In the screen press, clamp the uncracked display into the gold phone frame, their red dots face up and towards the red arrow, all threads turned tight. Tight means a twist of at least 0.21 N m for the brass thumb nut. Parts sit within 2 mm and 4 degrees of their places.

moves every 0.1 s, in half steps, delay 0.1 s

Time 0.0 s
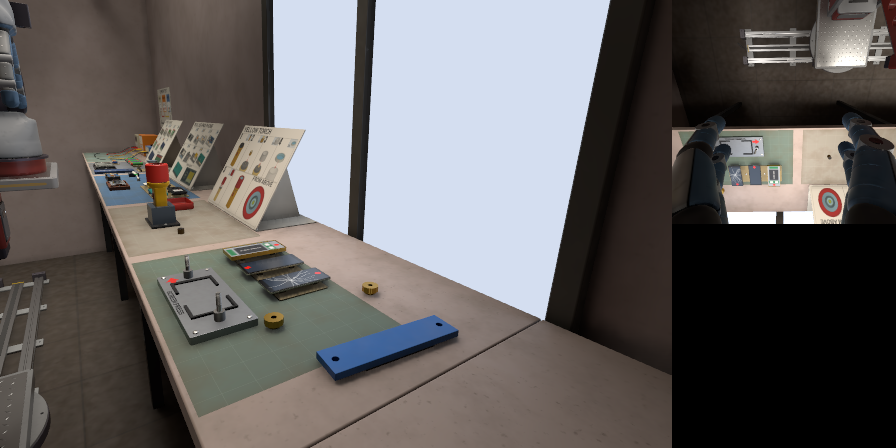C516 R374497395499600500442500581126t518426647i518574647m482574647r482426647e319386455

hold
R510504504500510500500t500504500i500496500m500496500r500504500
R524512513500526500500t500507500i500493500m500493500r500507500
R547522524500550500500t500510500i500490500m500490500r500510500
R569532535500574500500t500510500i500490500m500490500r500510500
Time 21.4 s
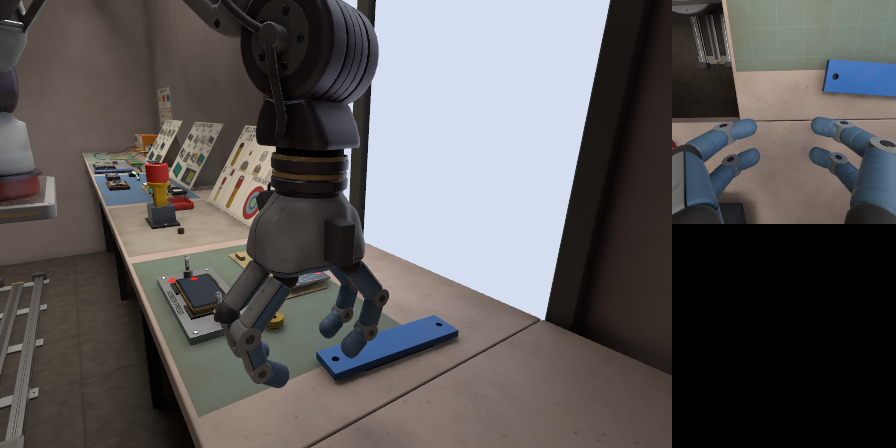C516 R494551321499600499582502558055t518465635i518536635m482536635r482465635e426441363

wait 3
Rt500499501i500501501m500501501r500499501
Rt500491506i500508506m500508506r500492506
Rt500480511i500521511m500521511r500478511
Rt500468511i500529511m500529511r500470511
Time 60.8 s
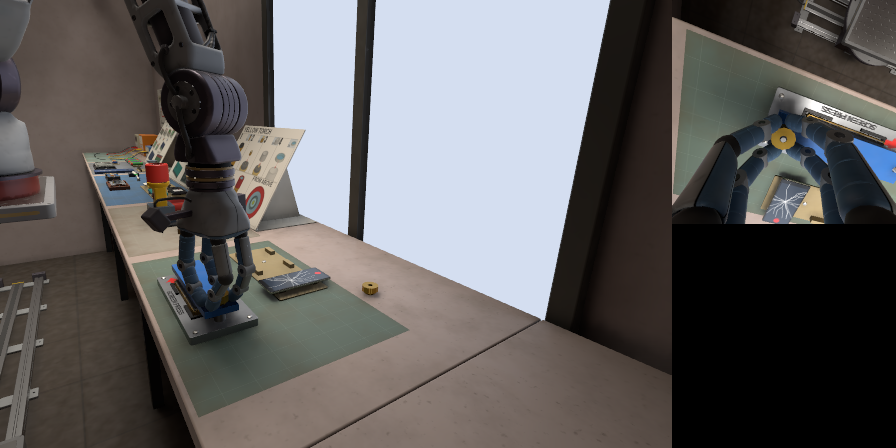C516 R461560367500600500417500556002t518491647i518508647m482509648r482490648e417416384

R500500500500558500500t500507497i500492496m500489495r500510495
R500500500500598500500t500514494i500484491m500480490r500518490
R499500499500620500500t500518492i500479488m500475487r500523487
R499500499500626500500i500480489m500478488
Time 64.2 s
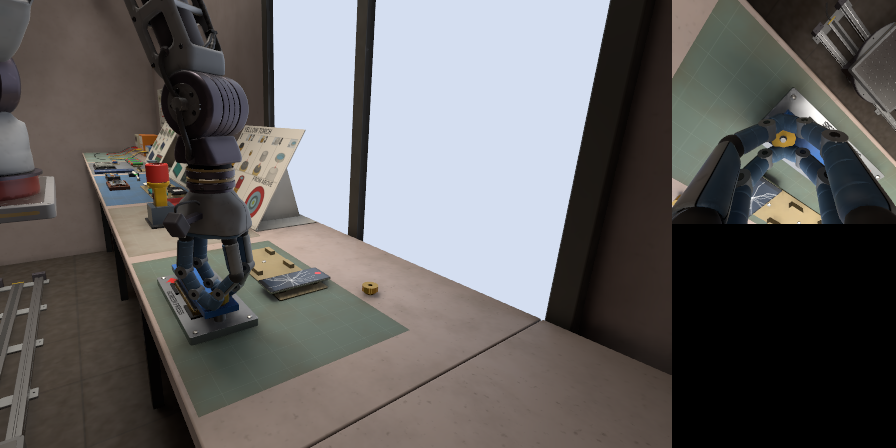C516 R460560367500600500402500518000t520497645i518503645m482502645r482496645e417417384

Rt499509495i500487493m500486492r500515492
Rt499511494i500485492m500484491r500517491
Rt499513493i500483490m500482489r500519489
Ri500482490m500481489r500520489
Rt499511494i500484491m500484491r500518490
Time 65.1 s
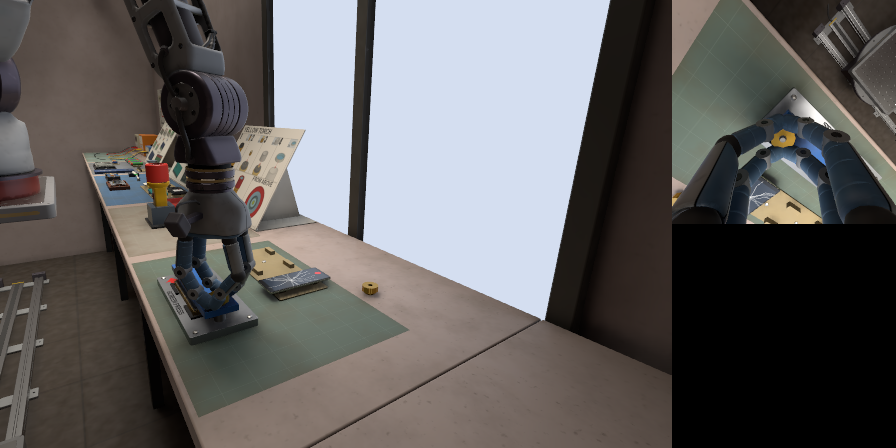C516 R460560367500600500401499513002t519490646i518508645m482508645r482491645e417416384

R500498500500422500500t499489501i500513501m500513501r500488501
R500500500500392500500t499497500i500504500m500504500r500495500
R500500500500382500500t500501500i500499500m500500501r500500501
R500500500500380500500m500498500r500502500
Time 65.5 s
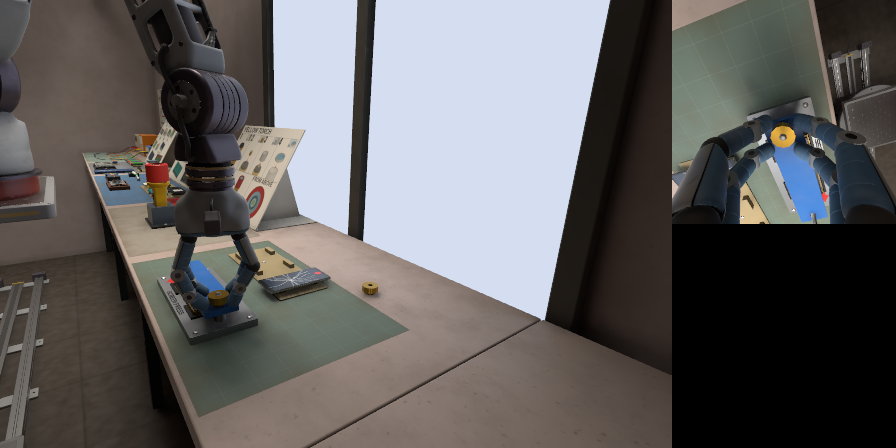C516 R460560367499600500414499448021t518482647i518518646m482518647r482481646e417416384

R500500500500380500500m500498500r500502500
R499500499500382500500t500501500
R500500500500382500500
R500500500500380500500
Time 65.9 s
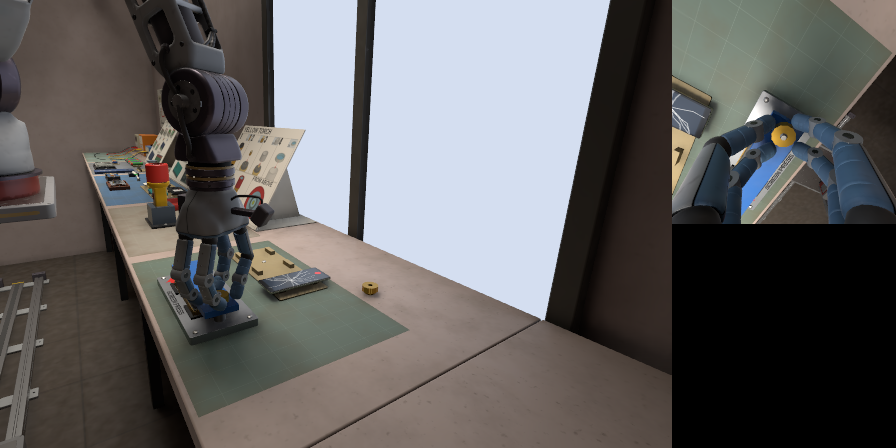C516 R460560367499600500482499402017t518483647i518516646m482517647r482483646e417416384

R500500500500380500500
R499500499501380501500
R500500500501380501500
R500500500501380501500
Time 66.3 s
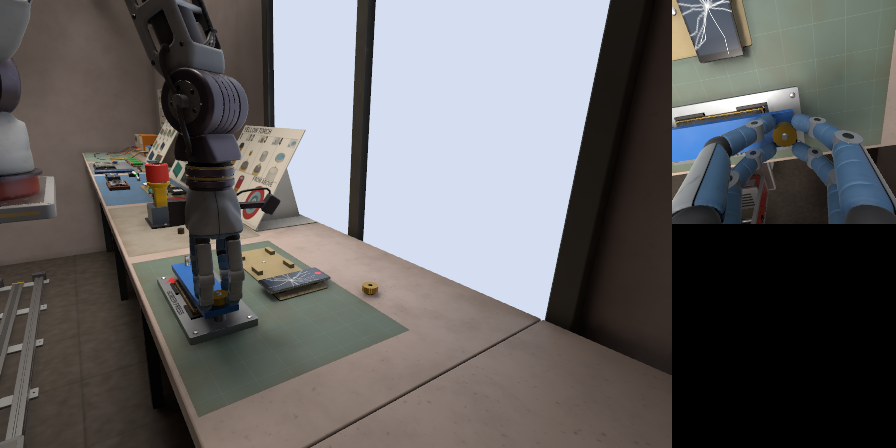C516 R460560367499600500563500423017t518484647i518516646m482517647r482483646e417416384

R500500500501382499500
R500500500501382499500
R500500500500380500500
R500500500500380500500
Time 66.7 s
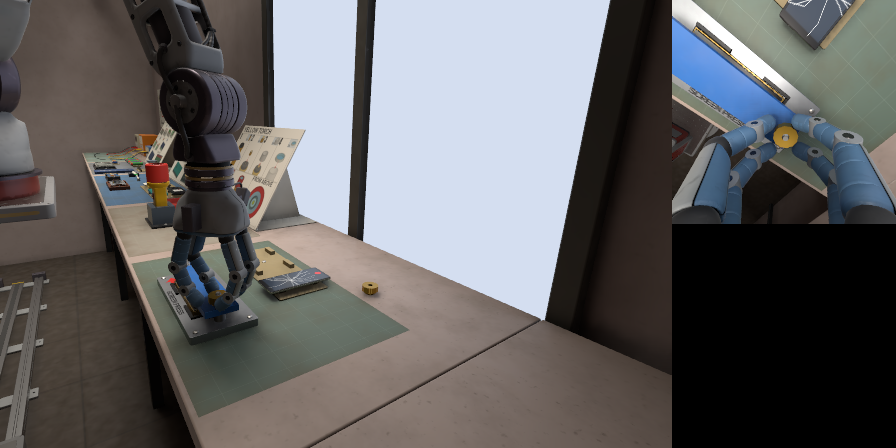C516 R460560367500600500600500497017t518484647i518516646m482517647r482483646e417416384

R500500500500380500500
R500500500500380500500
R501500501500380500500
R500500500501382501500
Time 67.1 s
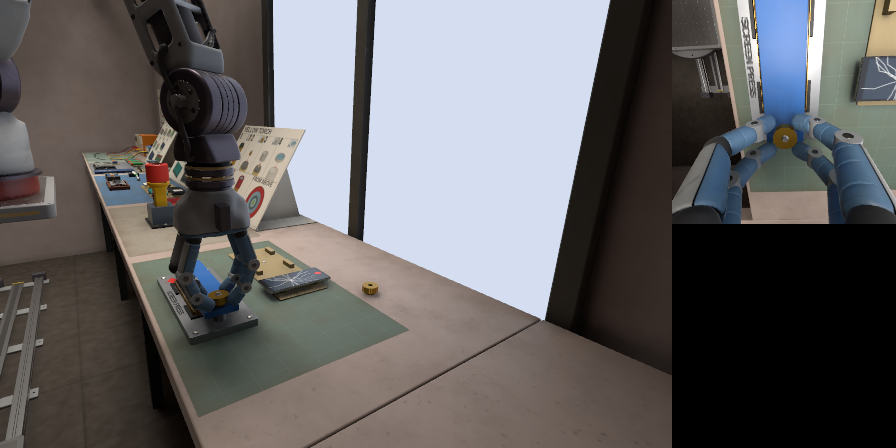C516 R460560367500600500568500573017t518484647i518516646m482517647r482483646e417416384

R500500500500382500500
R500500500500380500500
R500500500500380500500
R500500500500380500500
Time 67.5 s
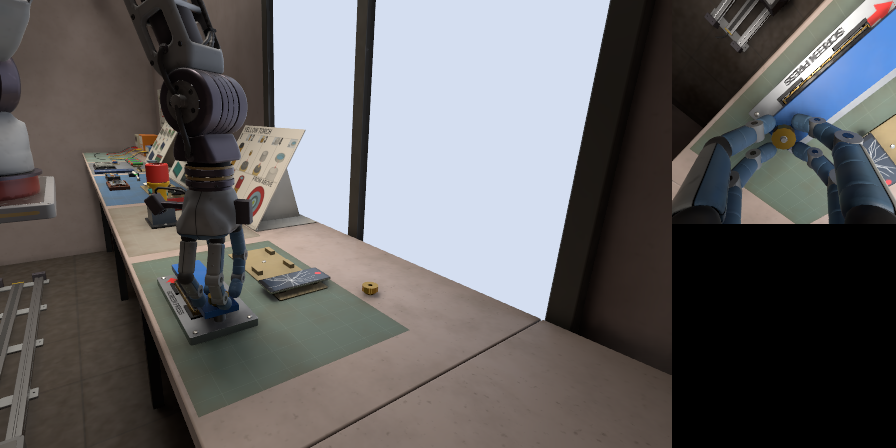C516 R460560367500600500489500599017t518484647i518516646m482517647r482483646e417416384

R500500500500382500500
R500500500500406500500
R500500500500452500500
R500500500500486500500
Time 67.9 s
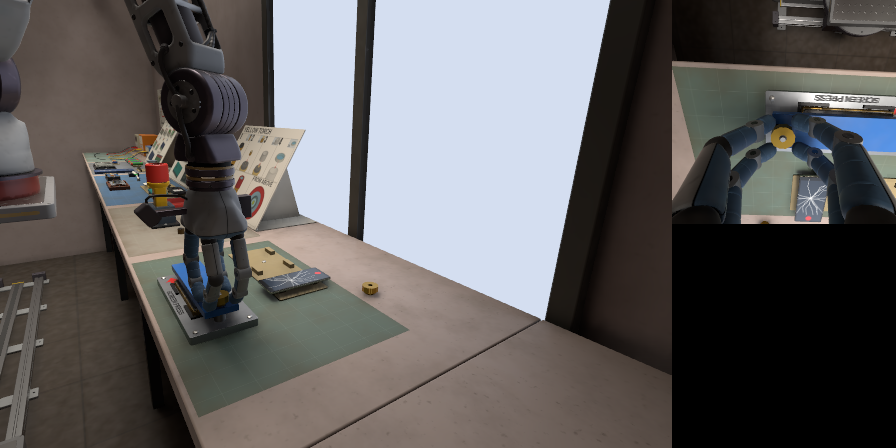C516 R460560367500600500433500574017t518484647i518516646m482517647r482483646e417416384

R500500500
hold
Rt500503500i500497500m500497500r500503500
Rt500505500i500496500m500495500r500505500
R500500500500502500500t500505500i500496500m500495500
Rt500505500i500495500m500495500r500505500
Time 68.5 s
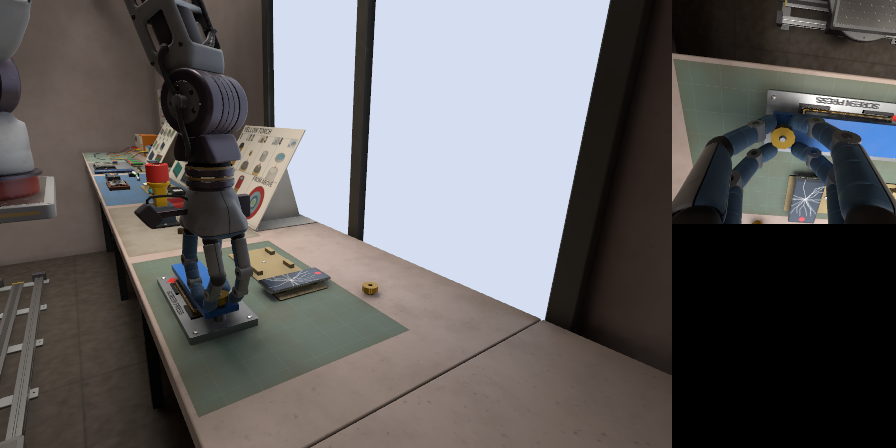C516 R460560367500600500432500573011t518487647i518514646m482514647r482486647e417416384

R500500500500504500500t500505500i500495500m500495500r500505500
R500500500500504500500t500505500i500495500m500495500r500501500
R500500500500506500500t500505500i500495500m500495500
R500500500500510500500i500495500m500494499
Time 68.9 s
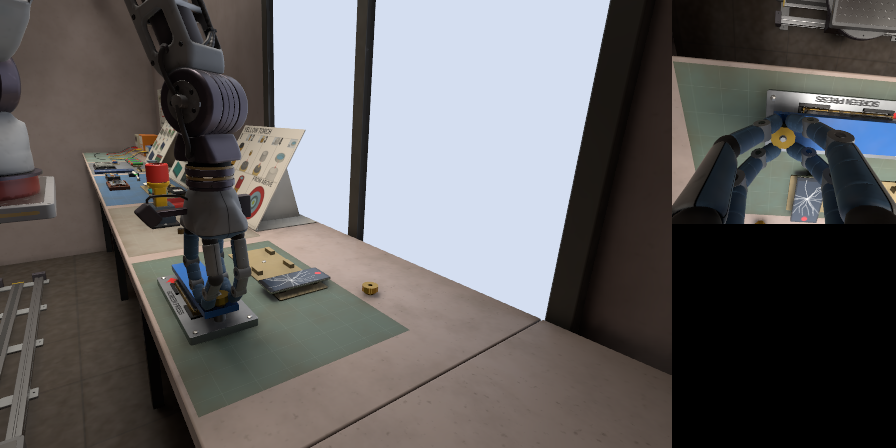C516 R460560367500600500434500575001t518492647i518509647m482509647r482488647e417416384

R500500500500536500500t500504498i500496498m500494497r500507498
R500500500500576500500t500510495i500488494m500486493r500515494
R500500500500606500500t500515492i500480489m500479488r500523489
R499500499500618500500t500513493i500483491m500481490r500519491
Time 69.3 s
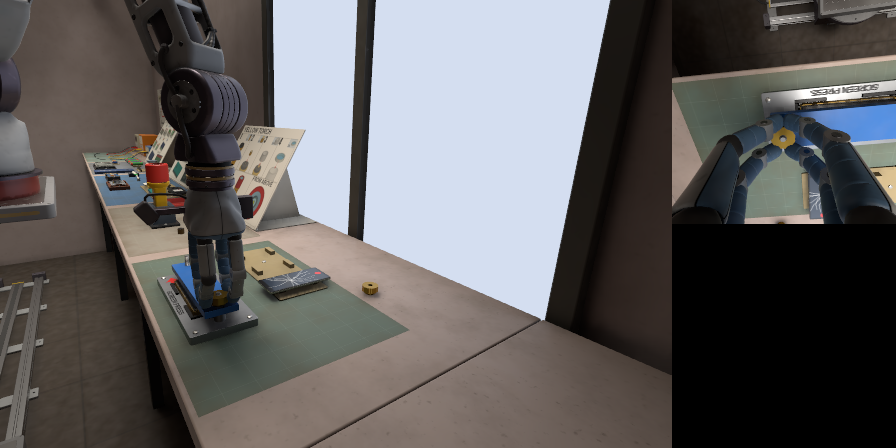C516 R461560367500600500466500594000t519494647i518506646m482507646r482492646e417416384

R497500500500620500500t500514492i500481489m500480489r500519490
R497498500500618500500t499516492i500480489m500479489r500519490
R496498501500618500500
R496498501500618500500
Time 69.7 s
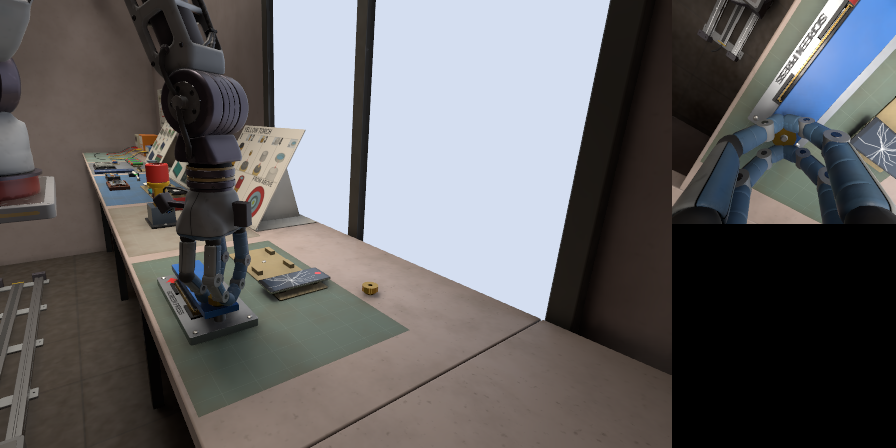C516 R461560367500600500548500588000t519495646i518505646m482502644r482496644e417416384

R496498501500618500500
R497498500501618501500i500479488r500518490
R499498501501620501500
R499498501500620500500
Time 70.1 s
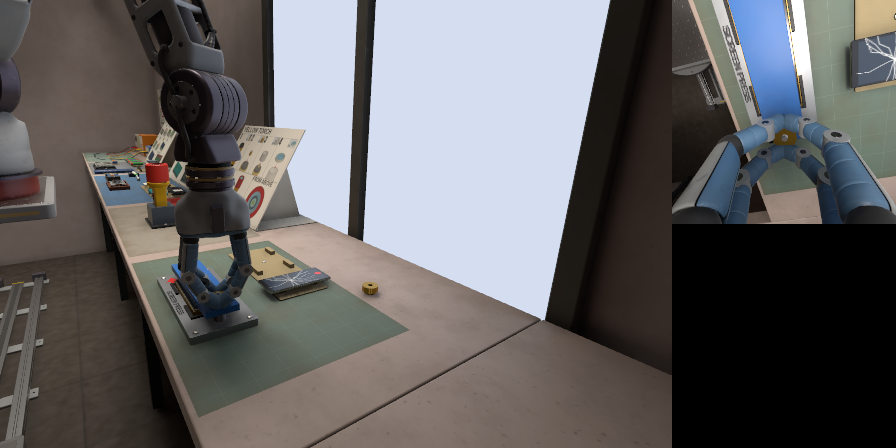C516 R461560367500600500597500522000t519495646i518505646m482503645r482496644e417416384

R499498501499618501500i500480489
R497498500500618500500t499513493m500481489
R497498500500618500500
R497498500500620500500
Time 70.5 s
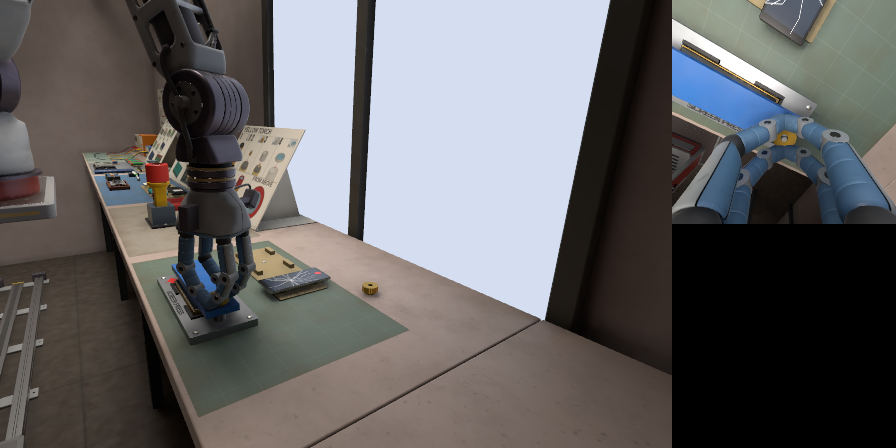C516 R461560367500600500581500442000t519498645i518504645m482504645r482497644e417416384

R497498500500620500500
R497498500500620500500m500478488
R497498500500610500500
R497500500499594501500
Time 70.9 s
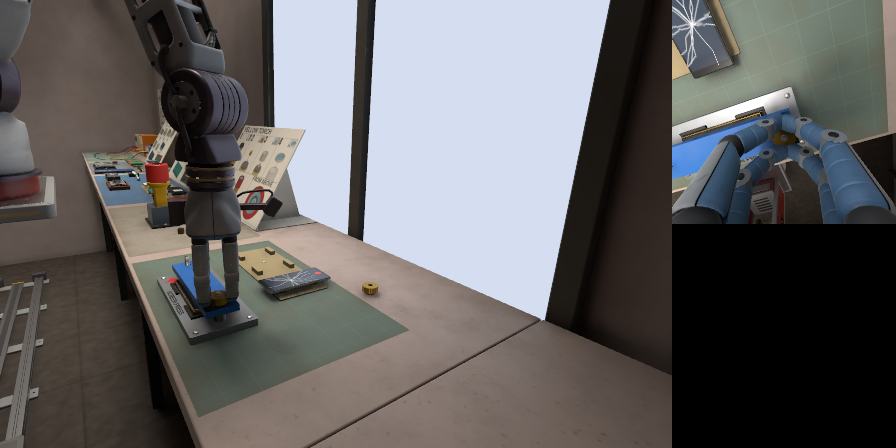C516 R461560367500600500511500401000t519494647i518501645m482508647r482500643e417416384

R497498500499564501500
R497498500500532500500t499519490r500513493
Rm500472485
hold
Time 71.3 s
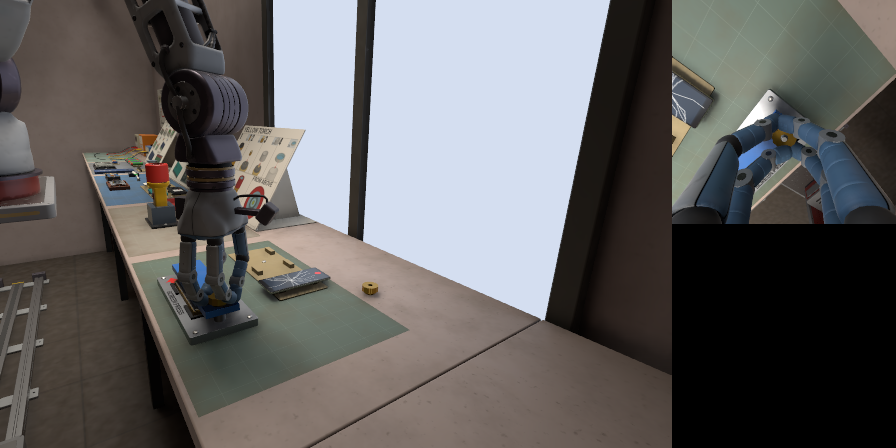C516 R461560367501600500475500403000t519492648i518499644m482511648r482503642e417416384

R497498500500504503500
hold
hold
hold
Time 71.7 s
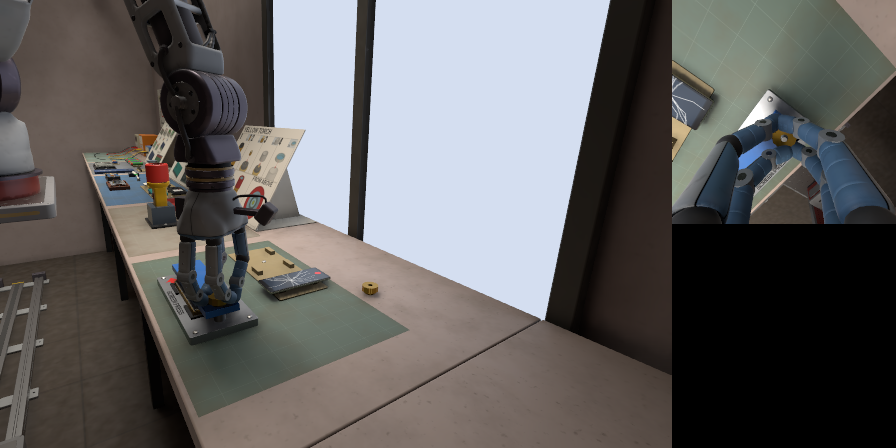C516 R461560367500600500474500403000t519491648i518499644m482511648r482503642e417416384

R497498500500486503500t500518491i500488492m500475487r500508495
R497498500500472503500t500507495i500500498m500487493r500497500
R497498500500466503500t500494498i500514502m500503498r500484504
R497498500501468501500t499489500i500519503m500510500r500480505
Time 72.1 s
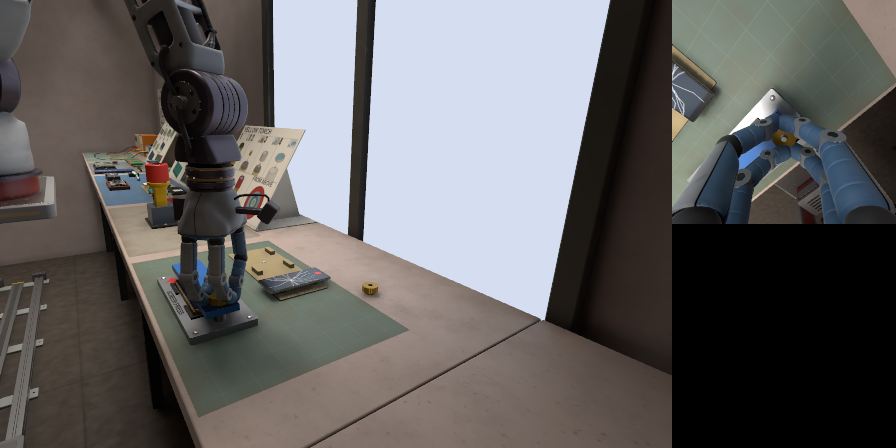C516 R461560367500600499490499401000t519492646i518501643m482508646r482500642e417416384

R497496500501474501500t499487501i500521504r500477506
R497494500500482500500t500492501i500522504m500508501r500475506
R501482501500490500500t500498500i500511501r500487502
R506468503500490500500i500501500r500499500
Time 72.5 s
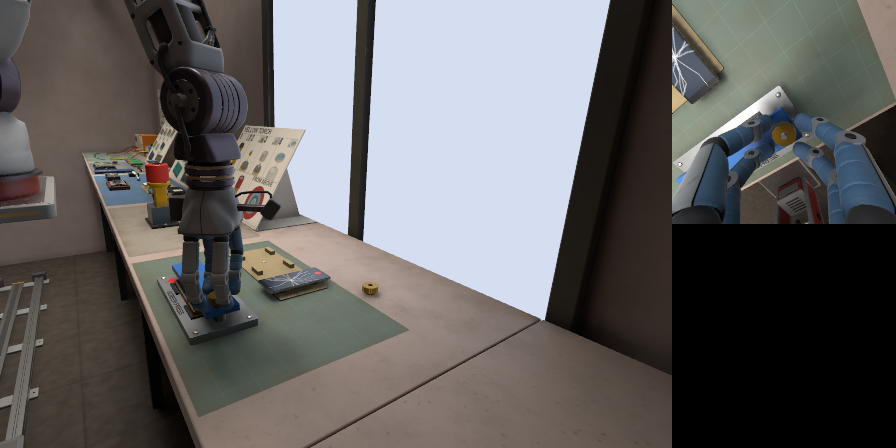C516 R460559367500600500503500400026t518480647i518522647m482518647r482478647e417416384

R534470517500468500500i500496500r500504500
R562484534500438500500
R588496548500414500500
R599498554500402500500
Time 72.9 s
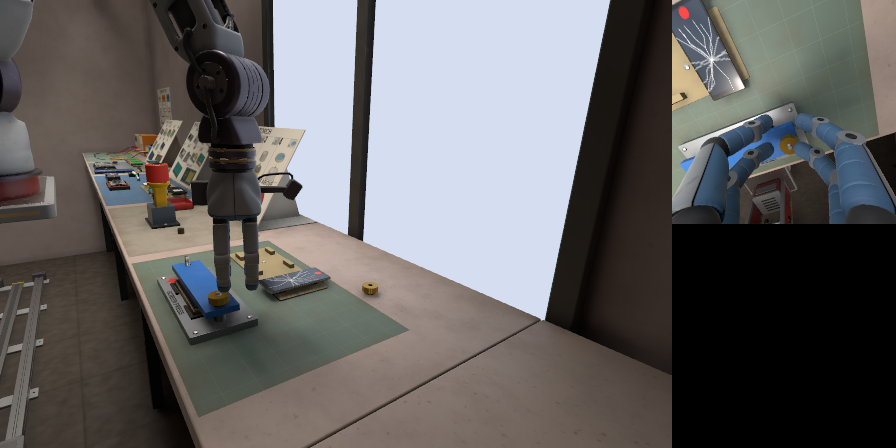C516 R471554373500600500541500409023t518481647i518520647m482519647r482480647e419416390

R605500557500398500500
R603500555500398500500
R603502555501396501500
R605502557503396500500
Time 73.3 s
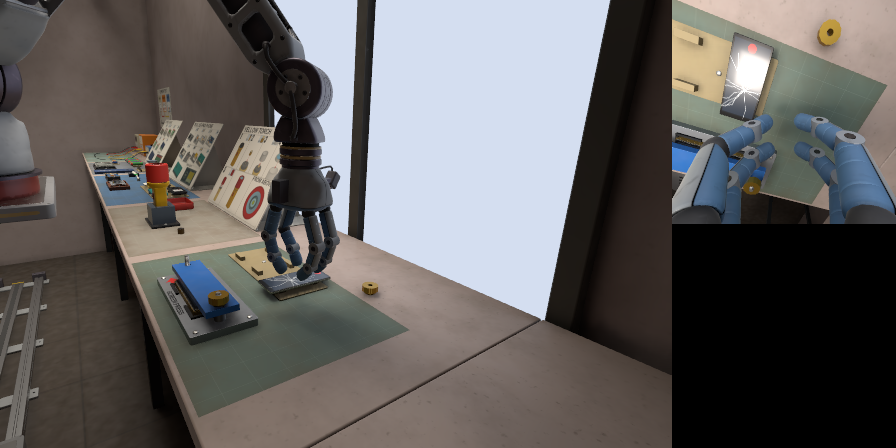C516 R493554385499600499592501461023t518481647i518519647m482519647r482481647e428426397

R605502557501396499500
R599504554501400499500
R581520544501418499500
R559536531501440499500
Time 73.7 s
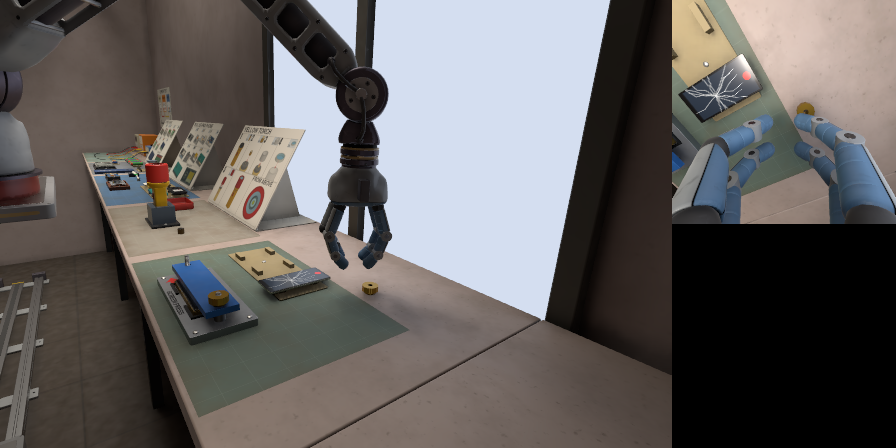C516 R513556396499600500596501528023t518481647i518519647m482519647r482481647e438439403

R531540517501468499500
R513532507499488499500
R500520500
R500512500
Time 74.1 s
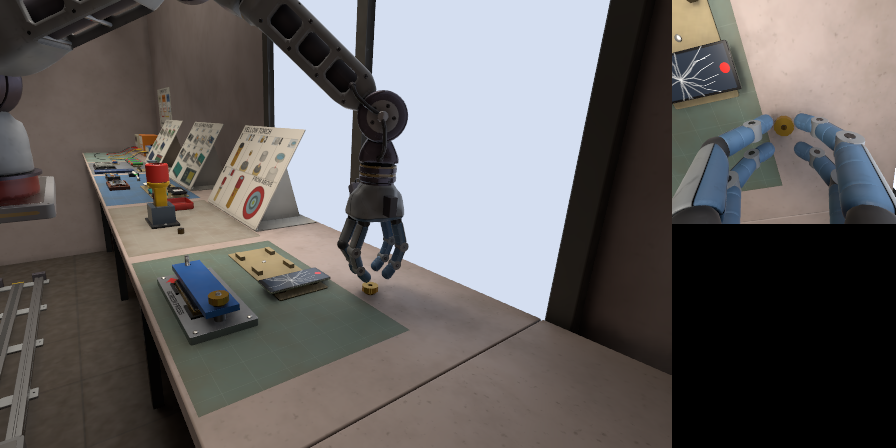C516 R517562398499600499591501542023t518481647i518519647m482519647r482481647e441446405

R499504499501500499500
hold
hold
hold
